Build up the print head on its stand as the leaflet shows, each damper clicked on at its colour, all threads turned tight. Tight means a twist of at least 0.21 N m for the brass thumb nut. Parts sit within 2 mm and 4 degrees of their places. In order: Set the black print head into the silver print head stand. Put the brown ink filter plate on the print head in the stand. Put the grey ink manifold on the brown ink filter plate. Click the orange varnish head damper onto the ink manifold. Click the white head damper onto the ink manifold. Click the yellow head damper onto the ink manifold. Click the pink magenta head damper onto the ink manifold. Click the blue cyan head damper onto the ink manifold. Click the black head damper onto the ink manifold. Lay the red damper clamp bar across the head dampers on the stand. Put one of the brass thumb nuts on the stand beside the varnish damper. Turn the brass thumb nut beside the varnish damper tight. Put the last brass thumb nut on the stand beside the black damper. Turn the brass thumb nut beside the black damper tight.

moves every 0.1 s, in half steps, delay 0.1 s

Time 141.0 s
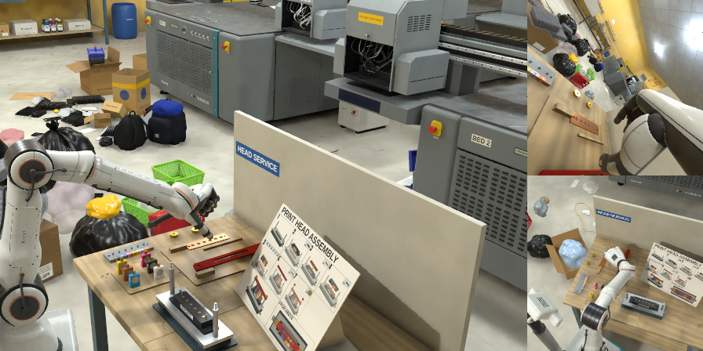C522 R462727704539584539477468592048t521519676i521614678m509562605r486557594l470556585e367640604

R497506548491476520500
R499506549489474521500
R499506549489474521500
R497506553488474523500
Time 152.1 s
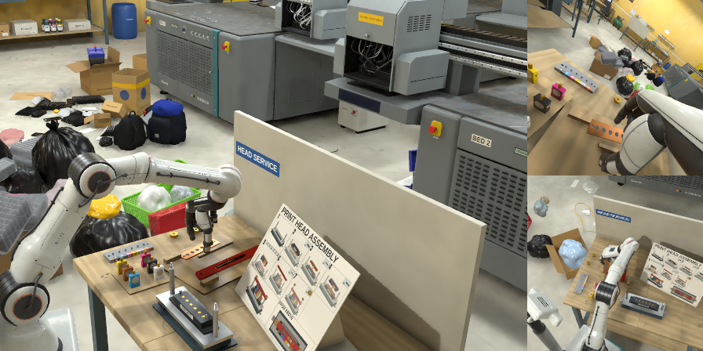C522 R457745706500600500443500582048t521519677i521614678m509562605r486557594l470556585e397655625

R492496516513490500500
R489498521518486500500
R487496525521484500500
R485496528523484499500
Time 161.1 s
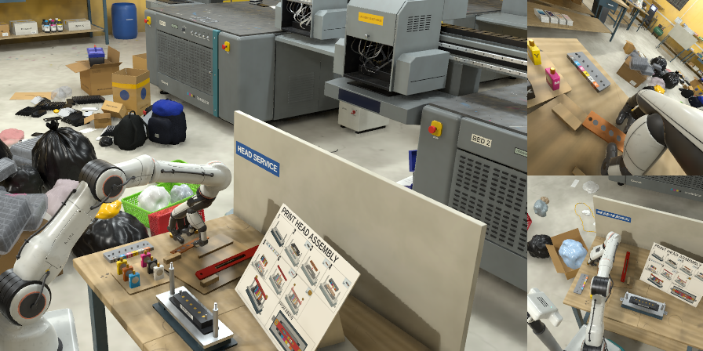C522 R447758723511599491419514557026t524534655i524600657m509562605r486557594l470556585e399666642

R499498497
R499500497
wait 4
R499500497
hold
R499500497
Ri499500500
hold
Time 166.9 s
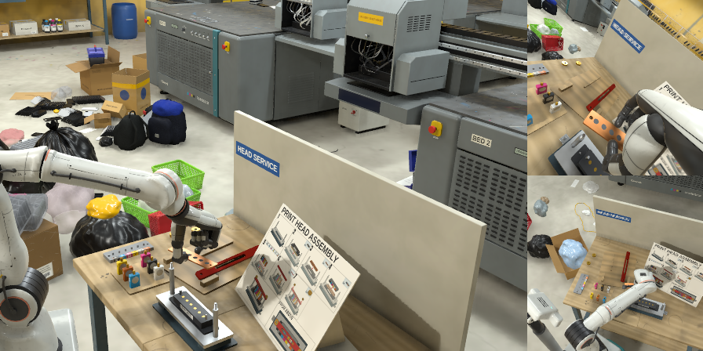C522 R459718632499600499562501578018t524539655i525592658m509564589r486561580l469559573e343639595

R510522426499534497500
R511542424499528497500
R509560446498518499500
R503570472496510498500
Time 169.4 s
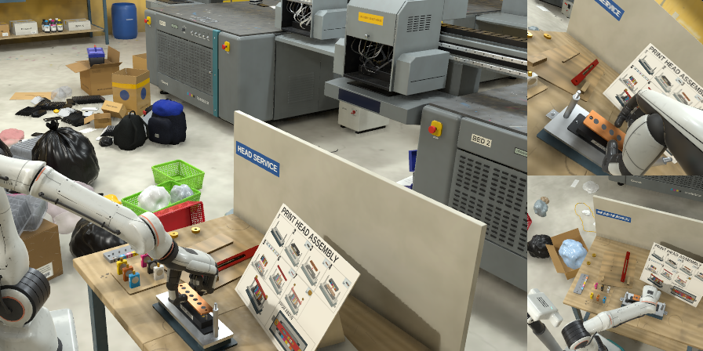C522 R462739614504600502579495561018t524539655i525592658m509564589r486561580l469559573e340639597

R498510499
R500510500
R500512500
R498510499
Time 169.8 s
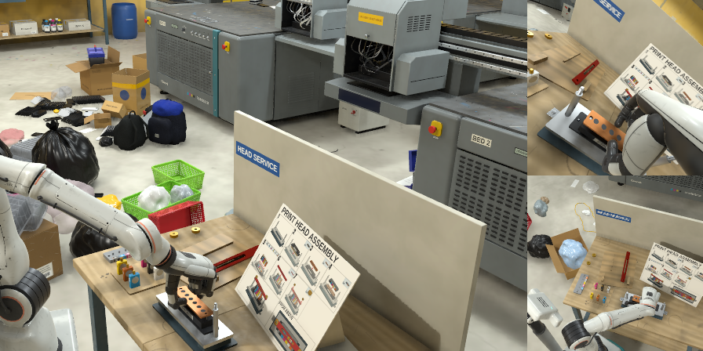C522 R461741614506600503579494561018t524539655i525592658m509564589r486561580l469559573e340639597

R498510499
R501510498
R501508498
R500504500
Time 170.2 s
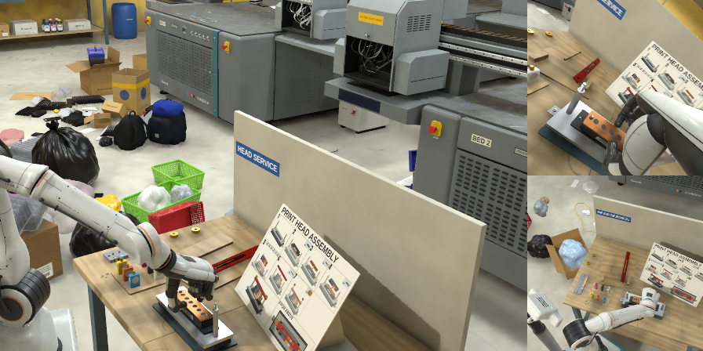C522 R461744614505600503579494561018t524539655i525592658m509564589r486561580l469559573e342639597

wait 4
R498500499t500505498i501494497
Rt500499500i500499500
R500498500i500501500
R500496500t500498500i500502500
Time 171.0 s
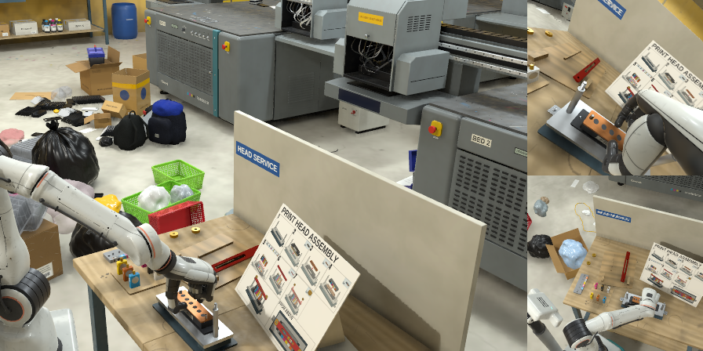C522 R461744614506600503579494561018t524539655i525593657m509564589r486561580l469559573e342639597

R500486500t500497500i500503500
R499472502500498500500t499496500i499506500m500499502r500499502l500499502
R497452505499496497500t498492506i498509503m500499508r500498506l501498505
R492438514499494497500t495491510i497510508m500497511r500498505l500498504
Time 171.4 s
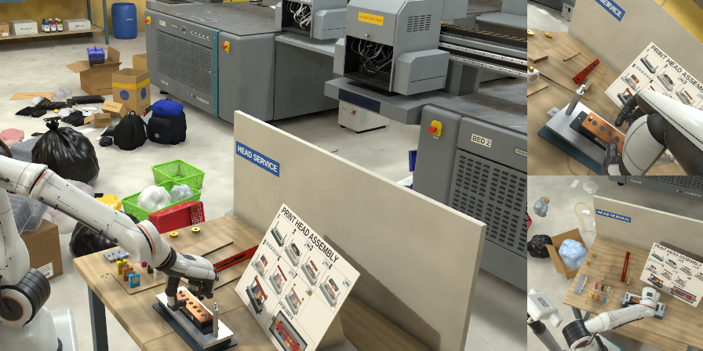C522 R461741615506600503579494561023t524536655i524596657m509564590r486561580l469559573e340639597

R485436533499484493500t496495506i498507507m500498510r500498509l502497505
R478442550499472488500t498498503m500500508l501497504
R472452557499466486500r500499507l501498504
R471464559500466487500m500501503
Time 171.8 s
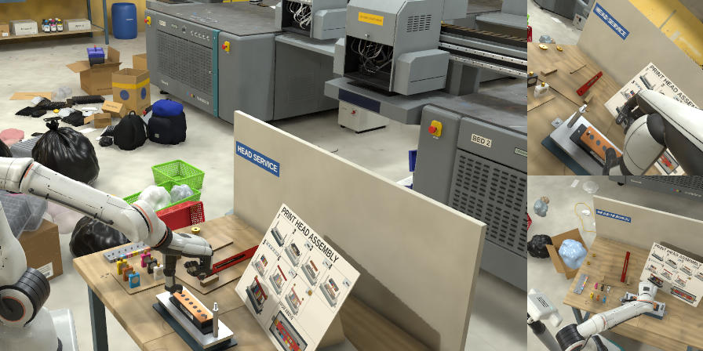C522 R458728621512599503570490571034t519528663i522606665m509561602r486558590l470555580e332641597

R472470562500466487500t502499500l501500502
R471474564503466486500t502499500l501501502
R471478564505466487500r500500501
R472480562507466488500
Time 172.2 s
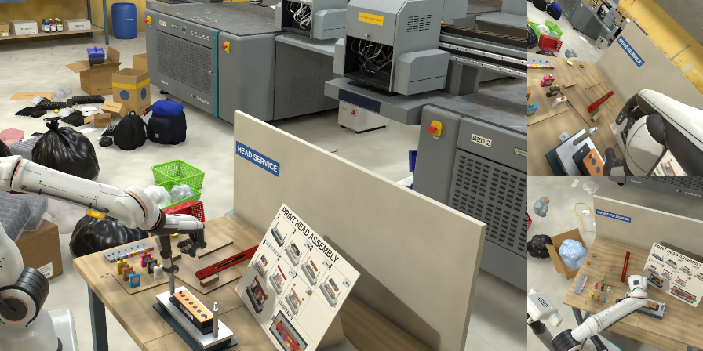C522 R453721635522597506548484586036t521527663i522606665m509562605r486557593l470554583e326642595

R472484562507466488500l500501501
R471486564508466486500
R470488565509466487500
R472490562510466490500
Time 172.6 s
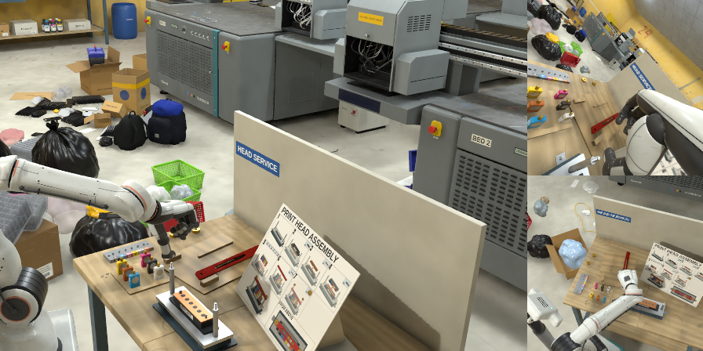C522 R447717650530594516522477595036t522527663i522606665m509562605r486557594l470556584e325643592

R471494564510466490500
R472496565511466488500
R472500565513466489500
R471502568514468491500
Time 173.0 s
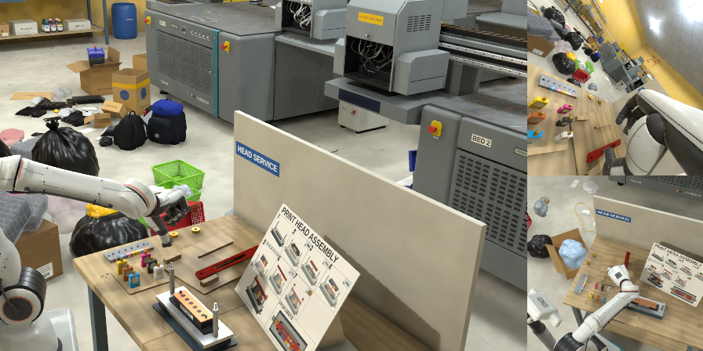C522 R440715665533590529495471596036t522527663i522606665m509562605r486557594l470556584e328642590

R467506580510474494500
R464512589506482497500
R463526591
R466538581504498500500
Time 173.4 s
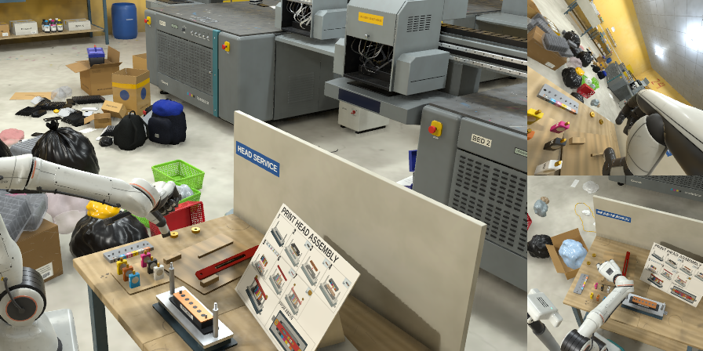C522 R433716683531586540475467591036t522527663i522606665m509562605r486557594l470556584e335640588

R474548557
R484548530
R493530510
R497512501
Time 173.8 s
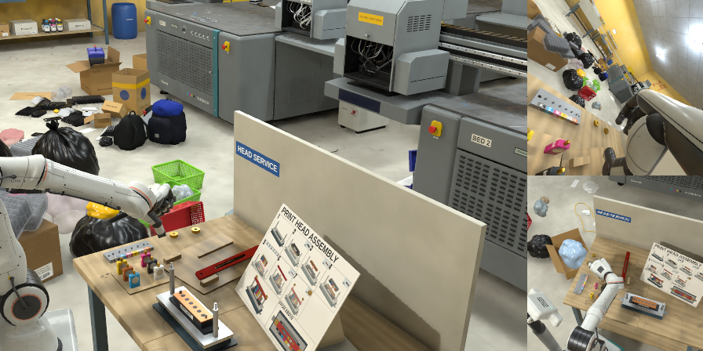C522 R428725696531586541475466591036t522527663i522606665m509562605r486557594l470556584e342639589

hold
hold
B499499500
B492494500
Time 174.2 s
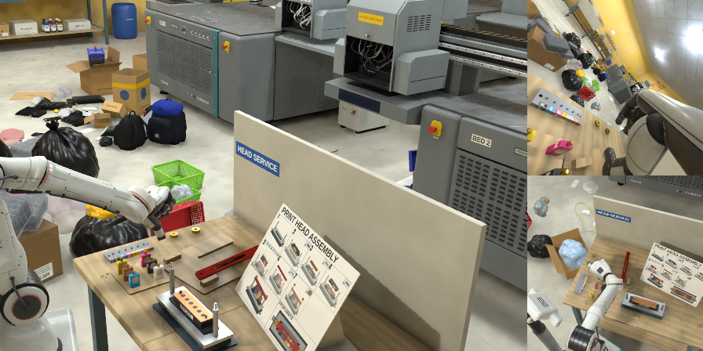C522 R427726697531585542475465590036t522527663i522606665m509562605r486557594l470556584e342639589

B481485500
B469477500
B462472500
B461471500
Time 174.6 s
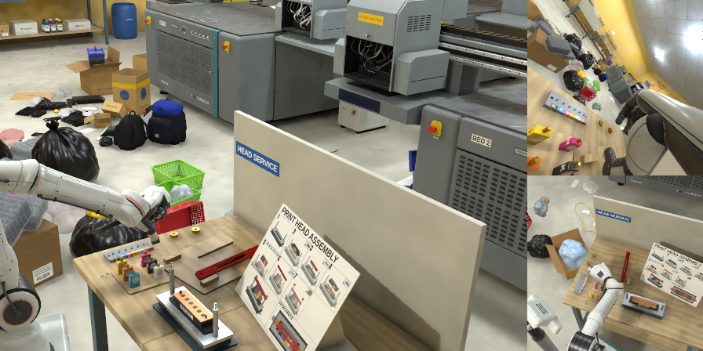C522 R422727689530586542475465590036t522527663i522606665m509562605r486557594l470556584e337639581

B468475500
B479484500
hold
hold
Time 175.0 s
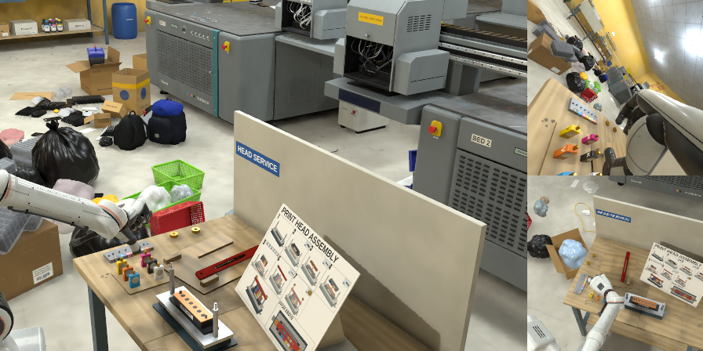C522 R412726673531585542475465590036t522527663i522606665m509562605r486557594l470556584e328639566

hold
hold
hold
R491506520496496498500
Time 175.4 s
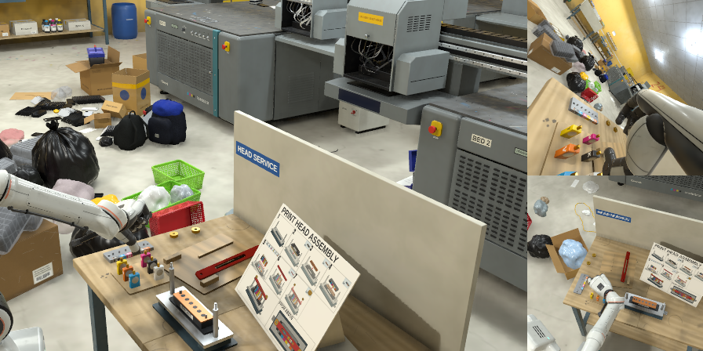C522 R413727674531585542475465590036t522527663i522606665m509562605r486557594l470556584e328639566

R484516543493492496500
R476520562489486492500
R471518571484478487500
R470516577481474485500
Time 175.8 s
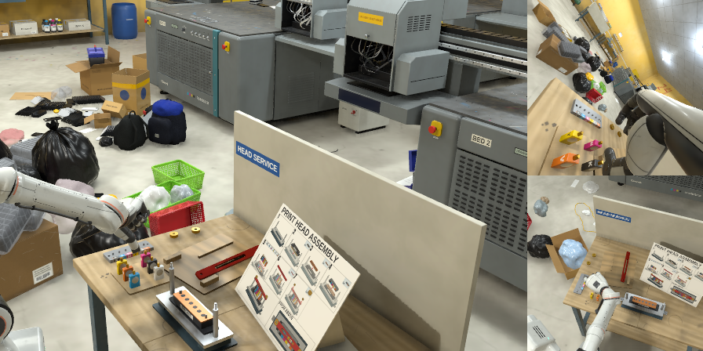C522 R409730682531587539468471590036t522527663i522606665m509562605r486557594l470556584e333638568

R469518576483474484500
R469522576484474483500
R469528572487476482500
R474540558491480484500
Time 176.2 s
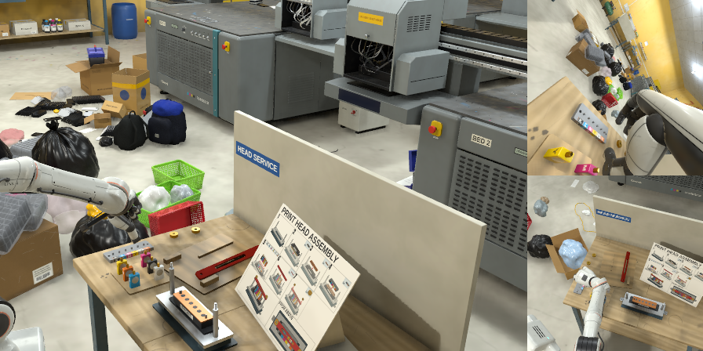C522 R403735699535588532448490585036t522527663i522606665m509562605r486557594l470556584e343638578

R480550542493484487500
R491548520498490495500
R497536505
R501518498
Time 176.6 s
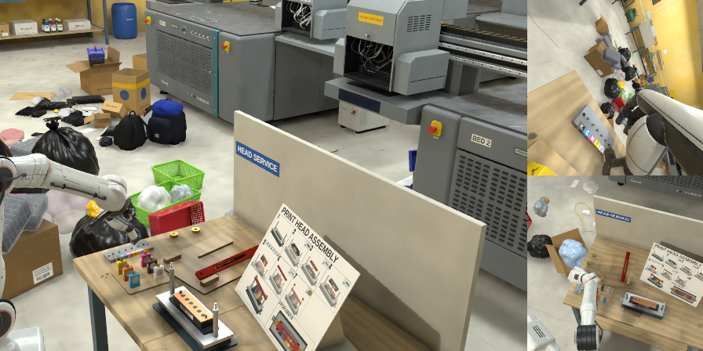C522 R399745709539587530438501579036t522527663i522606665m509562605r486557594l470556584e348640588

hold
hold
R499498497
hold
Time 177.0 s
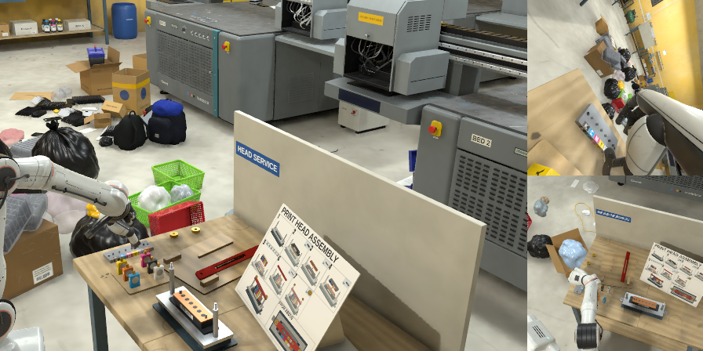C522 R399747709539587531438500579036t522527663i522606665m509562605r486557594l470556584e349640589

hold
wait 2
R499508502
R498520508499498497500
R498528508
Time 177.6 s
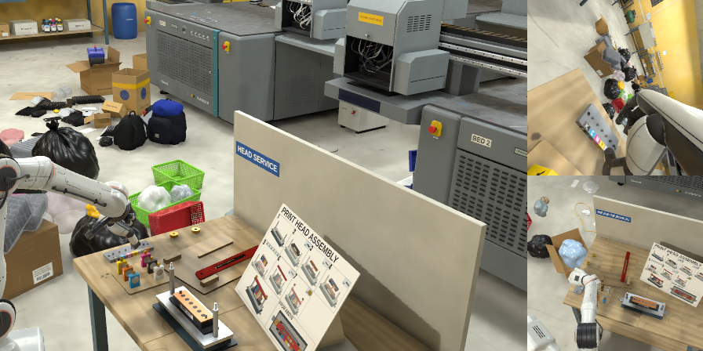C522 R399749710539587531438500578036t522527663i522606665m509562605r486557594l470556584e350640590

R499526506
R499524502
R500522500
R499512497
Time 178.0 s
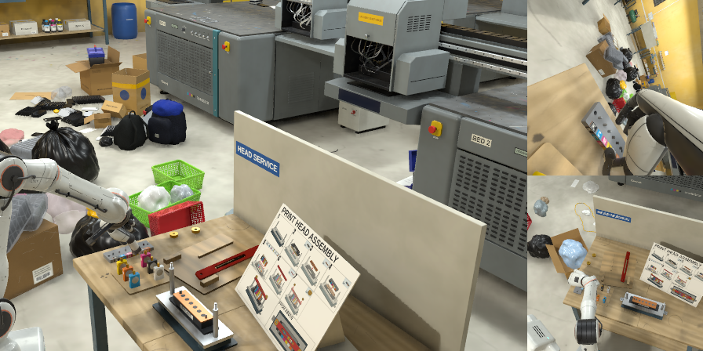C522 R399755711540586531438501578036t522527663i522606665m509562605r486557594l470556584e352642594

hold
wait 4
R499500497t500500501
hold
hold
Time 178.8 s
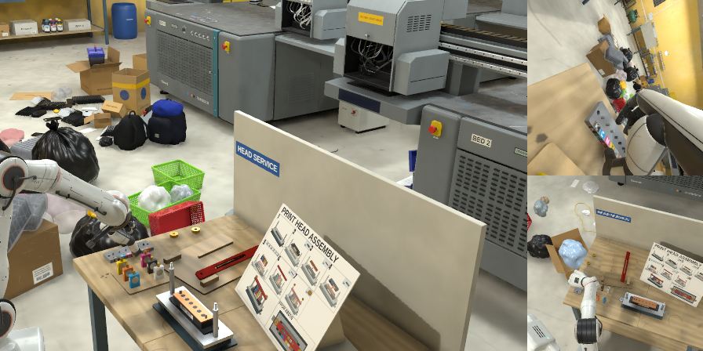C522 R399756711540586531438501578036t521527664i522606665m509562605r486557594l470556584e352642594

R500502500
hold
hold
hold
R503504499i501495491
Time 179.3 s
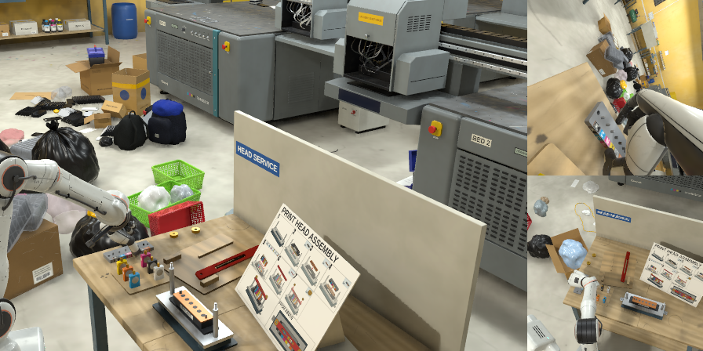C522 R399756711540586531438501578036t521527664i522606665m509562605r486557594l470556584e352642595

R504506500
R504510502i501496493
R504512502t501500500i501496499
Ri501495500
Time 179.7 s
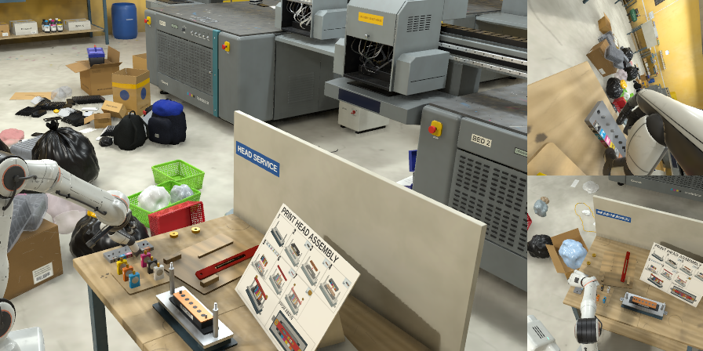C522 R399757711540586530438502578033t520527663i523601656m509562605r486557594l470556584e352642595

Rt502501500i500499500
Rt502506499i500498499m500500499r500500498l500500499
Rt502507499m500500497r500500496l500500497
Rt503508496i501496499m500500496
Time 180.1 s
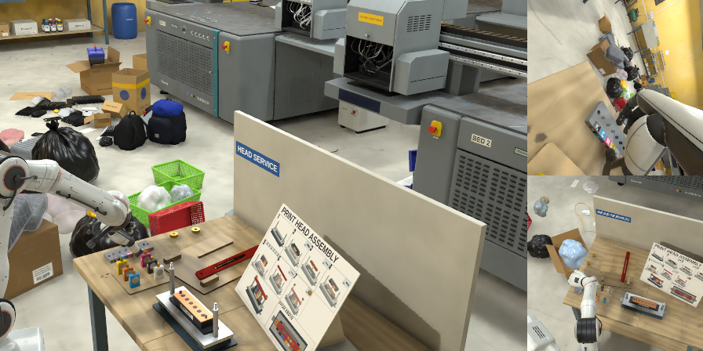C522 R399757711540586530438502578032t520527662i524599656m509562604r486557593l470556584e353642595

Rm500500496r500501496l500501497
R501504498
R501492498
R501478498t502508499i500495500m500500498r499500498l501500498
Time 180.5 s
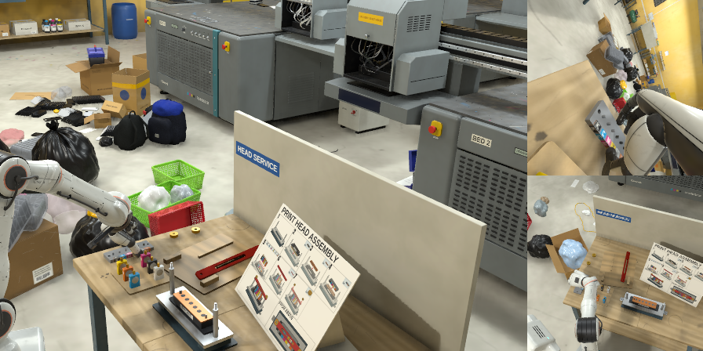C522 R400757712540586531437501578032t521527660i524599656m509562600r486558589l469557580e353642596

R503464495
R507454488500502500500t500507498i501493498m500500496r500501497l501500498
R518444471500510500500t501506495i501495498l500501498
R532434453500518500500t502505494i501495498m500500497r500501497l500501498
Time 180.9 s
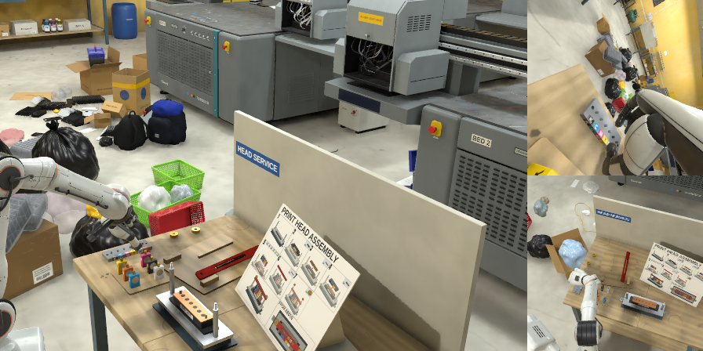C522 R401749710540586531439501579021t522536658i524593655m509562597r486558586l470557578e351641592

R530446452499518502500t501499498i500498502m500500509r500498508l500498507
R516476474499512502500t501500500i500498503
Rt501503501i500498502
Rt501506500i501496500
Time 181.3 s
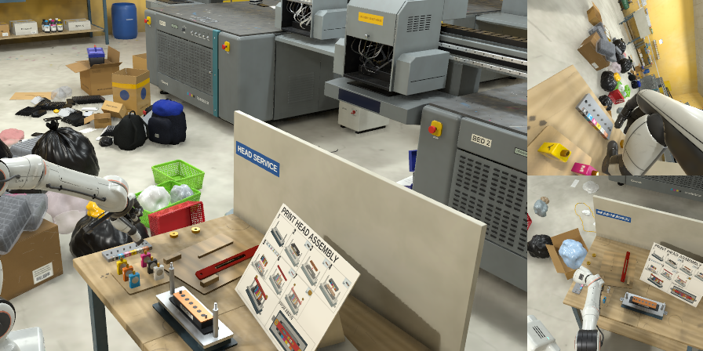C522 R406741702542587527447500585017t524538655i525590657m509562604r486557593l469555584e346639583

Rt500506500i500495500
Rt500505500i500495500
Ri500495500
Rt500503500i501495500
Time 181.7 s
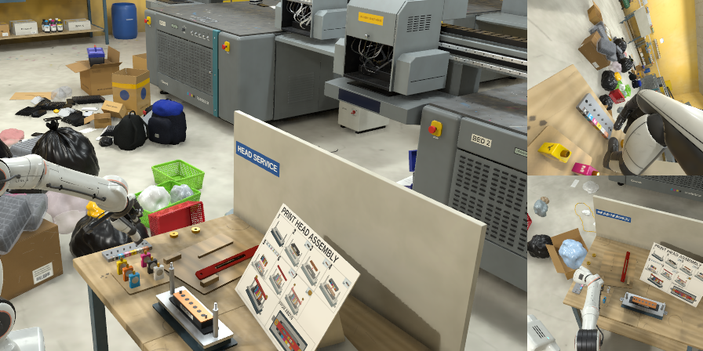C522 R406741702543587526447500585007t524545655i525584657m509562605r486557594l469555585e346639583

Rt500503500i501495500
Rt500504500i501495500
Rt500504500i500495500
Rt500505500i500495500
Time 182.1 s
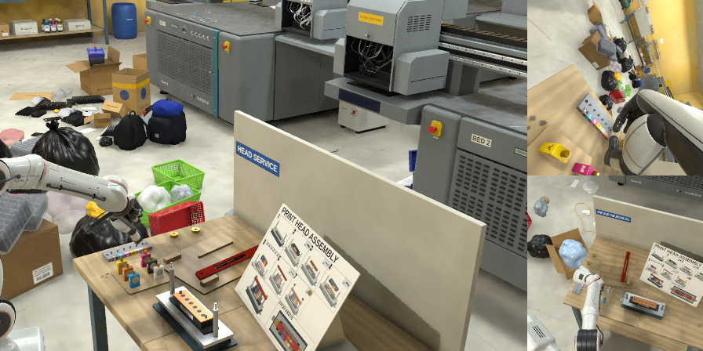C522 R406741702543587526447500585000t524549655i526579657m509562605r486557594l469555585e346639583

Rt500505500i500496500
Rt500505500
R493498505500498500500t500497500i499509500
R476498524500494500500t500490499i498515499
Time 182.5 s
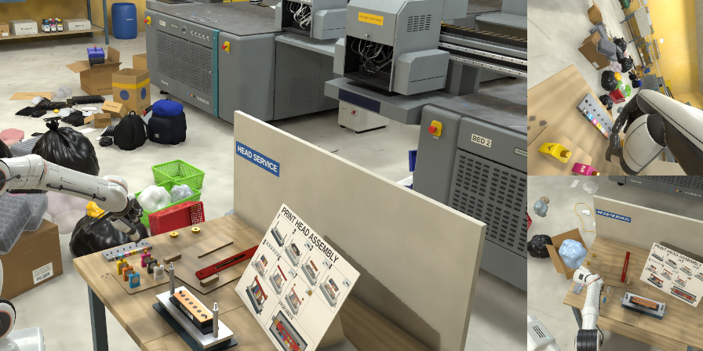C522 R406741703543587526447500585000t525554655i526575657m509562605r486557594l469555585e346639583

R465502536500490500500t500484499i498518499
R464510538500488500500t499483500i498518500
R472520528502490501500t496483509i497517509
R486528513t495489508i497512509
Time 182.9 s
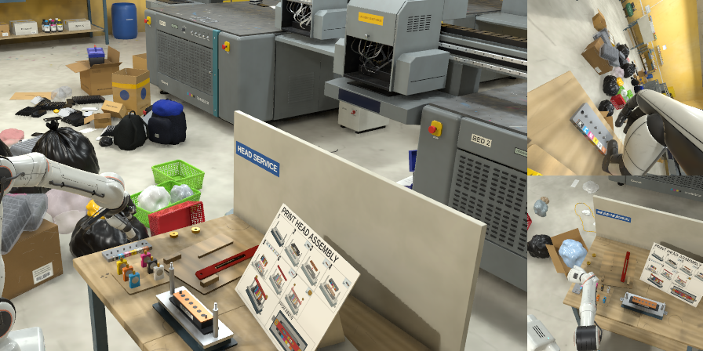C522 R398743711541587529441501581022t524537655i524597657m509562605r486557594l469555585e347640587

R498526499t497494506
R500512496t498498502
hold
hold
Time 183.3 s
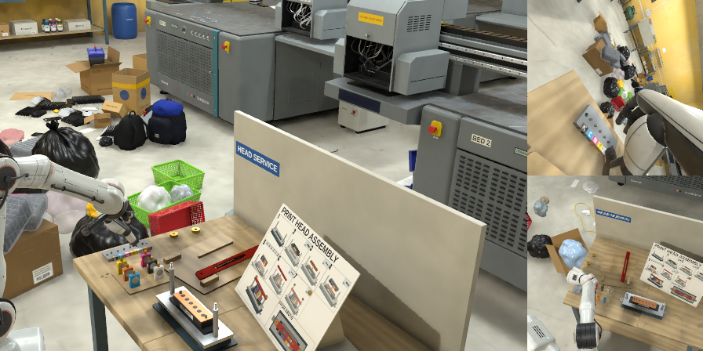C522 R397747712540587530440500580035t520528663i521606665m509562605r486557594l469555585e349640590

Rt502499501
hold
hold
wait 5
R501508498
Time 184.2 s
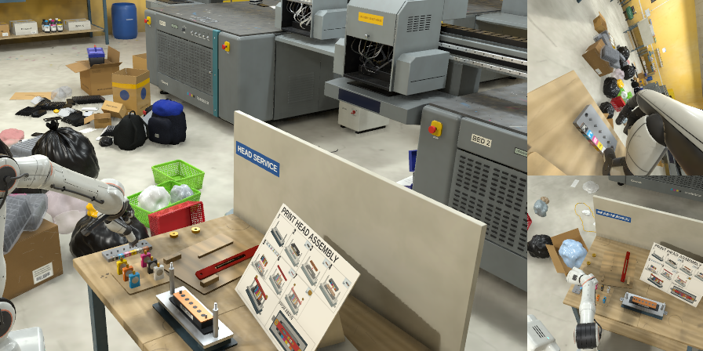C522 R397747711540587530440500580036t522527664i521606665m509562605r486557594l469555585e349640590

R501520498
R500528500501500498500
R498528499
R499526497
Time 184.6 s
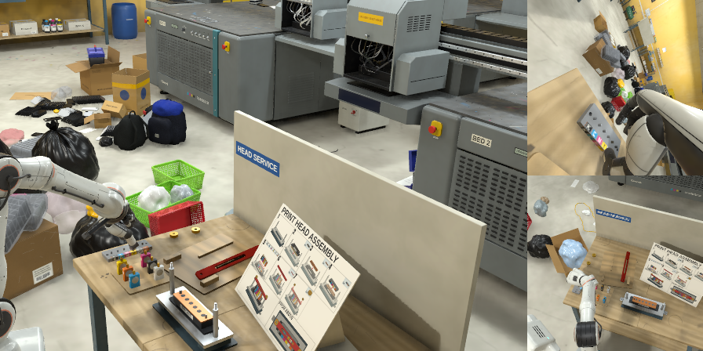C522 R397751712540587530440500580036t522527664i521606665m509562605r486557594l469555585e350641592

R499522497
hold
R501502498
hold
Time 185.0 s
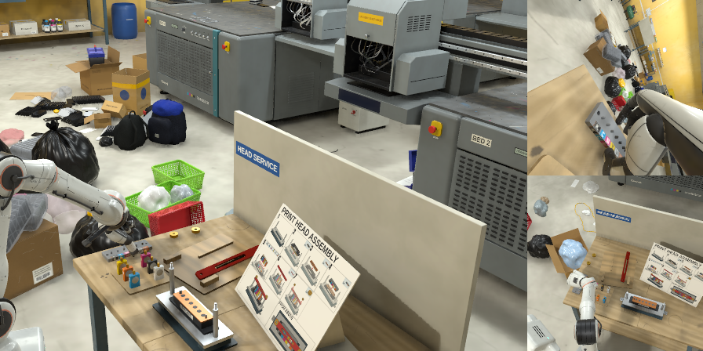C522 R397756712540586530440500580036t522527664i521606665m509562605r486557594l469555585e351641594

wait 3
R499500497
hold
hold
R498500499
hold
R501502498
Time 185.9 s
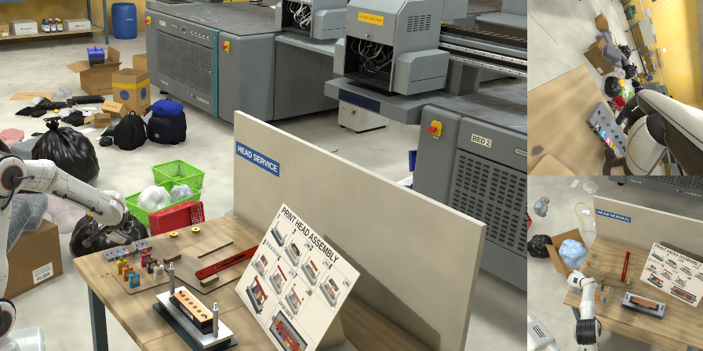C522 R397756712540586530440500580036t521527664i521606665m509562605r486557594l469555585e351642594

hold
Rt501500500
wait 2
R500502500t503505491i502495491
R502506501
R504508502t502504493i502496493
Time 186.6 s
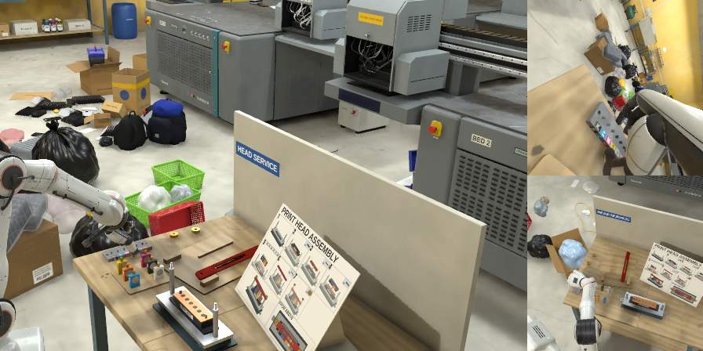C522 R397757712541586530440500580034t522528662i522604663m509562605r486557594l469555585e351642594

R504504500t499501504i500498503
Rt498505504i500493503m500500496r500501497l501501497
Rt499510502i501489501r500500496l501501496
Rt501511499i502487497m500500495r500500496
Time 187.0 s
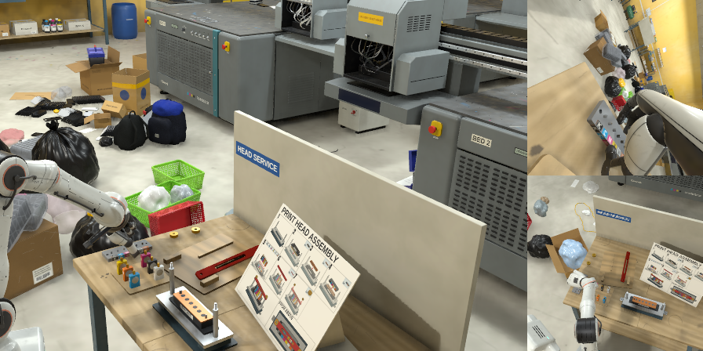C522 R398757712540586530440500580031t522530659i522603661m509562604r486557593l470555584e352642595

Rt502512496i502487495m500500495r500500496l501501496
Rr500500496
R501504498500498500500m500500496r500500496l501501497
Ri502488496m500500496r499501496l500501497
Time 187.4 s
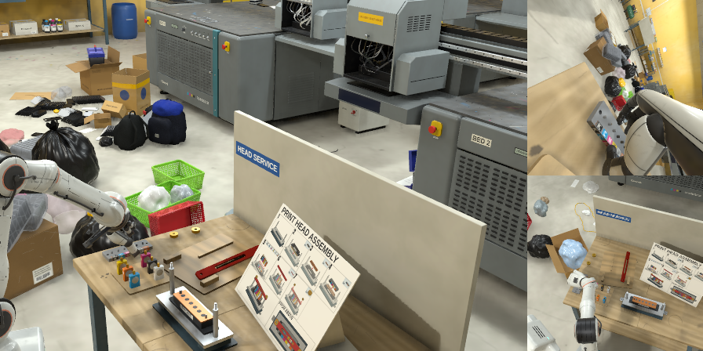C522 R398757712541586530440500580030t521531659i523602660m509562598r486557587l470557579e352642595

hold
R500500496m500500496r499501496l500501497
R500490496m500500496r500501496l500501497
R502476496
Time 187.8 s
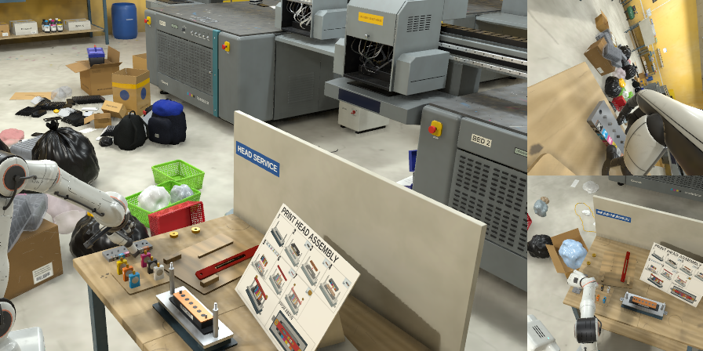C522 R398758712540586530440500580030t522531658i523602660m509562593r486558583l470558576e352642595

R502462496m500501497r500502498l500501498
R506456489500502500500
R517442473500510500500
R529432454500516500500m500501500r499502499
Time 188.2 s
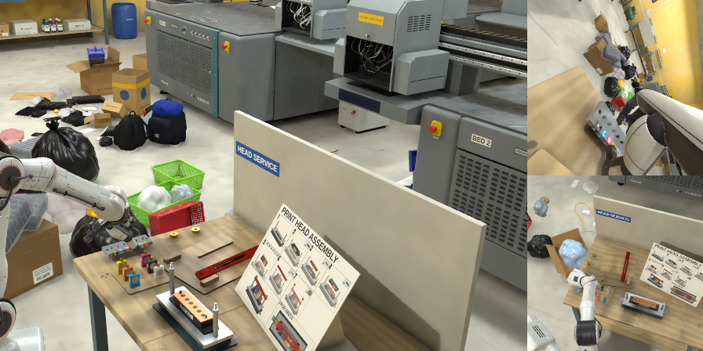C522 R399751711541586530440500580030t522531659i523602660m509563589r486559580l469559573e350641592

R536434440500524500500
R539442435497532501500
R542448434497536501500
R545454433498538499500
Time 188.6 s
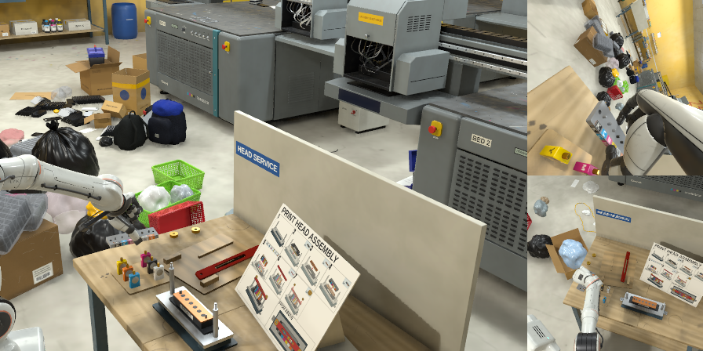C522 R406737699545586523455499589031t522531659i523602660m509564589r485561579l469559572e343638579

R544458430498538499500
R546460430498538499500
R547462428498538499500
R549466429498536499500
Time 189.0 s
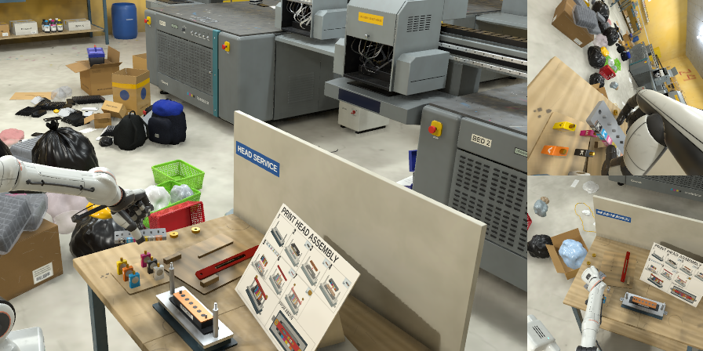C522 R417728684549587510482499598031t522531659i523602660m509564589r485561579l469559572e335638568

R550468427496538498500
R551470425496538498500
R549472424496538498500
R549474424496538498500
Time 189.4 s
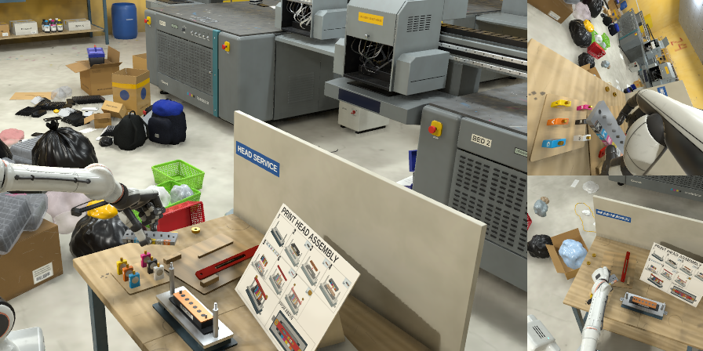C522 R427721667549587496510499600031t522531659i523602660m509564589r485561579l469559572e329639563

R552474423496538498500
R554478424496536498500
R554482424496536498500
R554486424497538496500
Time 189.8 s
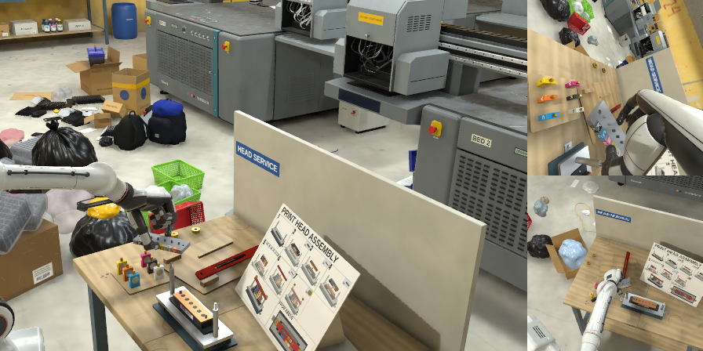C522 R438716650546587482537499593031t522531659i523602660m509564589r485561579l469559572e325640561

R553490422497538496500
R552494423496538498500
R555502423496538498500
R555512423496536498500
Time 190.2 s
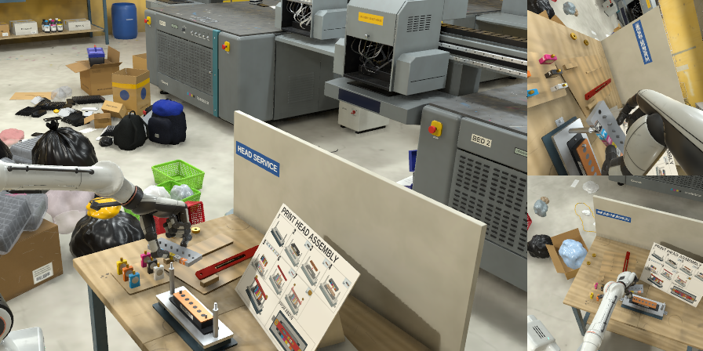C522 R450714633539587470561499579031t522531659i523602660m509564589r485561579l469559572e325640563

R552528423496532498500
R546546430496526498500
R533566450498516499500
R516572474
